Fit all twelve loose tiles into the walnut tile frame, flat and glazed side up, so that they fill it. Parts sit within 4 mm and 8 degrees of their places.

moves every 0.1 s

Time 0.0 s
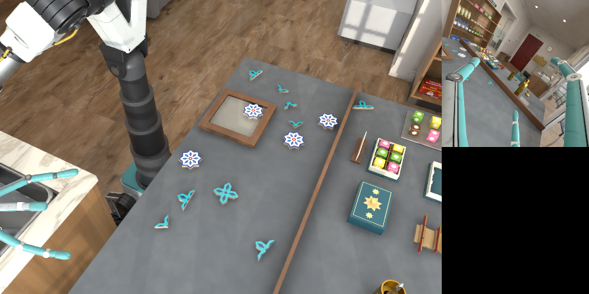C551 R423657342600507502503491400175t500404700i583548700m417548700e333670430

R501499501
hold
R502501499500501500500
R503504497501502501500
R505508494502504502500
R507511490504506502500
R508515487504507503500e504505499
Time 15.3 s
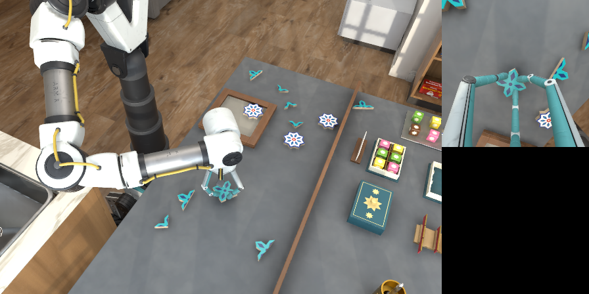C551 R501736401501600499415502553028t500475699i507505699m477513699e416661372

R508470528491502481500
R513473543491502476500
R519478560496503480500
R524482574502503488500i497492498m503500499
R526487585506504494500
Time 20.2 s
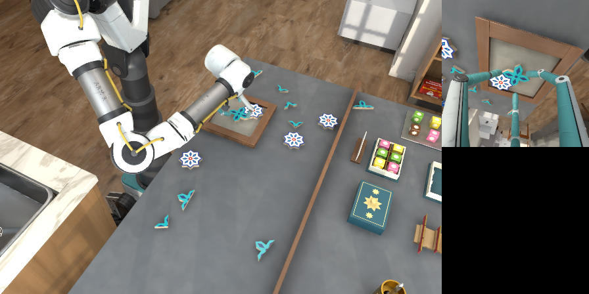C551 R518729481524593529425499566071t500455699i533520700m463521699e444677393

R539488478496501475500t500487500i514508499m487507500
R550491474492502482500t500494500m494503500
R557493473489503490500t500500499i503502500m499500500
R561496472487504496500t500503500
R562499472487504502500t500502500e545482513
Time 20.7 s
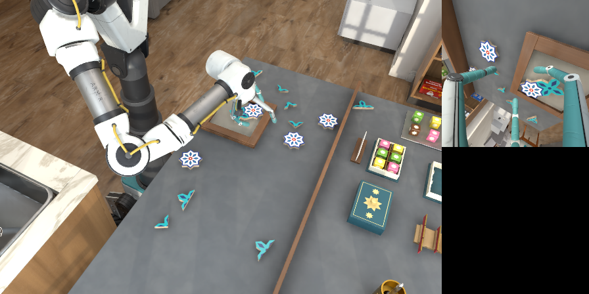C551 R538726469545587519429522567097t500445699i547528700m452527700e446675391

R562501472486504507500
R558504475487503517500
R552505479489503526500
R543508484491502532500
R533511489494501533500
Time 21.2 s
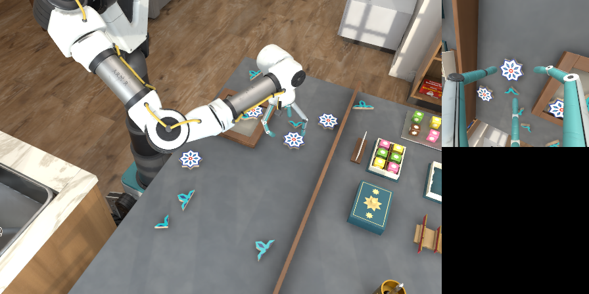C551 R559729458523597503427515566096t500446700i547527700m452527700e471664403

R520513494496500526500
R509513497
R502511499
R499507499
R499504500
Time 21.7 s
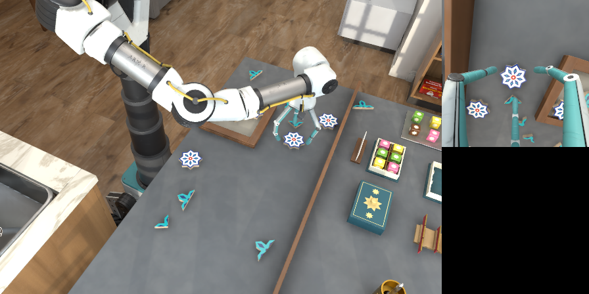C551 R563734456500600500425500566096t500446700i547527700m452527700e483659415

hold
hold
hold
R500500501
R500504500t500505500i496497500m504498500
R500509499
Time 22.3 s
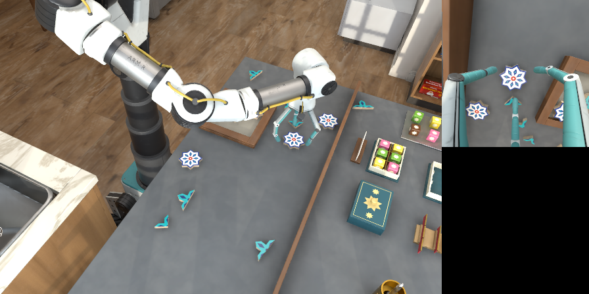C551 R563735455500600500425500566094t500447700i546527700m453527700e483659415

R500512500t500505500i496497500m504498500
R500513500t500505500i496498500m504498500
R500510501t500505500i496498500m504498500
R499507501t500505500i496498500m504497500
Rt500505500i496497500m504497500
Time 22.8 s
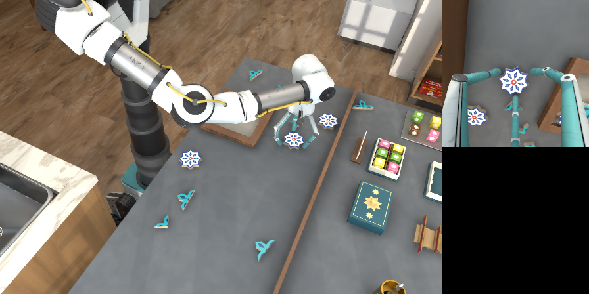C551 R563739455500600500425500566078t500456700i539523700m460523700e482661416

Rt500505500i496497500m504497500
Rt500505500i496497500m505498500
R500500501t500505500i495498500m505498500
Rt500505500i495498500m505498500
Rt500505500i495498500m500499500
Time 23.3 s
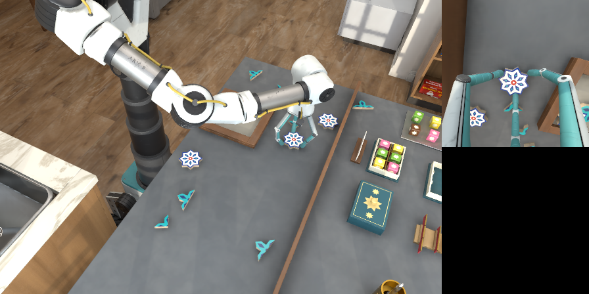C551 R563740455500600500425500566064t500463700i533519700m466520700e482661417

Rt500503499i496498499m504498499
Rt500506498i491495498m510494498
Rt500506499i492495498m512493498
R499496502t500506499
R499493502i493497499m510494498
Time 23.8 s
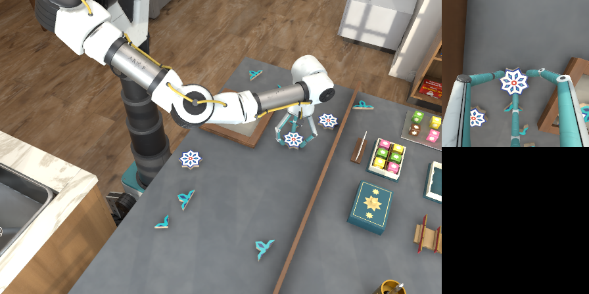C551 R563740455500600500425500566061t500465699i531517699m466520699e482661417

R499488501i492498499
R498483501500501499500i492499499
R492475503500501492500
R484469506500500483500
R471470509500500475500
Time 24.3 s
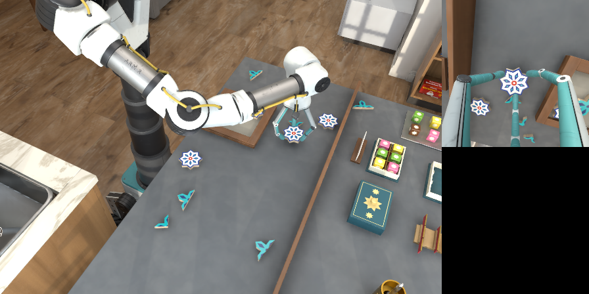C551 R562732456511599499426509567061t500466699i531518699m465520699e479661411

R459475513501500470500e446514444
R446480519502500472500e446510448
R435483525503499480500e452508459
R427487530504499489500e461509472
R424492532504499497500e469511483
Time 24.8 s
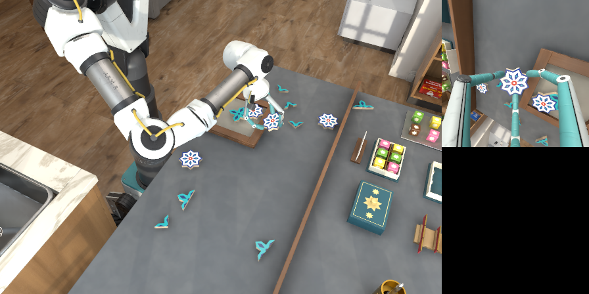C551 R541724464540591502432529567060t500466699i531518699m465520699e460665393

R424496532503500505500e480512493
R425500531502500512500e491511502
R430502530501500519500
R438505527499500524500
R450509523497500526500t500504499i492499499
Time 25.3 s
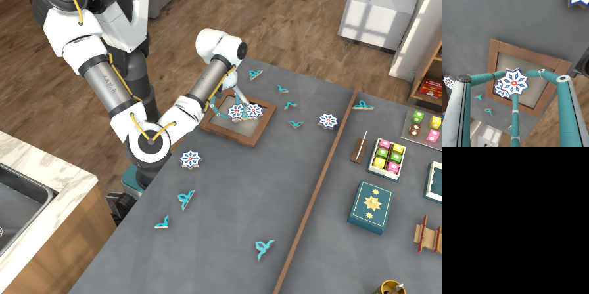C551 R512726476522597504428514568060t500466699i531518699m465520699e456670394

R465514518495500526500e522505524
R479515512496500521500e521498518
R489513507497500513500e515493509
R495510503e508493501
R498507501
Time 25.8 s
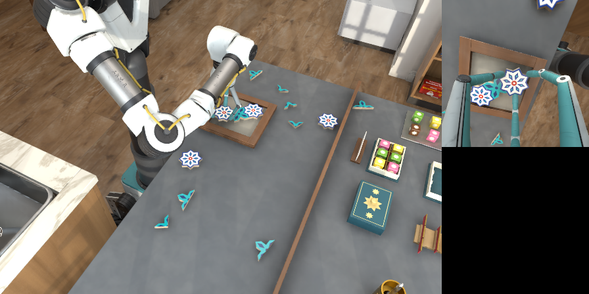C551 R504731479500600500426501568061t500466699i530518699m465520699e464670401

R499504501500500501500
hold
hold
hold
R499500500500498500500
R499500500500496499500
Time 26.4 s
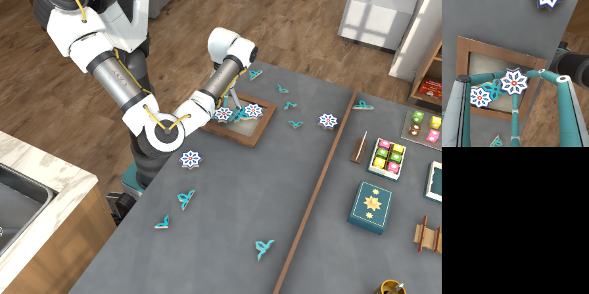C551 R504732479500600500426500567061t500466699i530518699m465520699e464670400

R499501499500495499500
R500502500500496499500
R500504500
R500506501
R499508501
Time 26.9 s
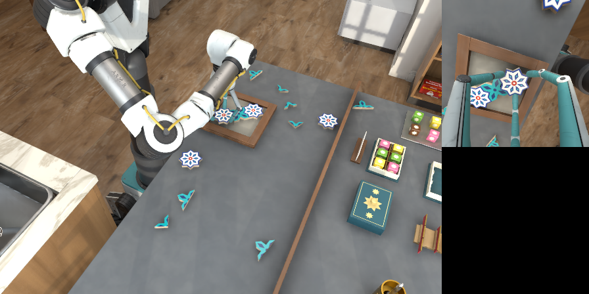C551 R504734478501600500423500564061t500466699i530518699m465520699e463669400

R499507501
R500505501
hold
hold
hold
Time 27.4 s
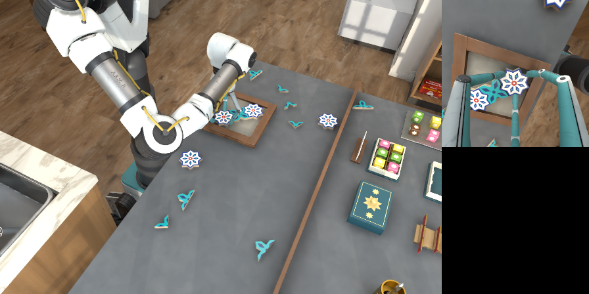C551 R504736478501600500423500564061t500466699i530518699m465520699e463670400

hold
Rt500502500i496500499m506498499
R499497502t500499500i500500501m500500501
R499491502i501500500m499500500
R499485502t500498500i501501500m499500500
R500480501t500496500i504502499m498501499
R500479501t500493501i506503500m497502500
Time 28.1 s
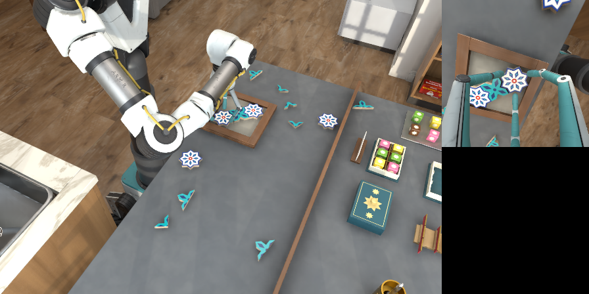C551 R504733479501600500423501564065t500463699i532519699m463521700e463669400

R500483501m499501500
hold
hold
hold
hold
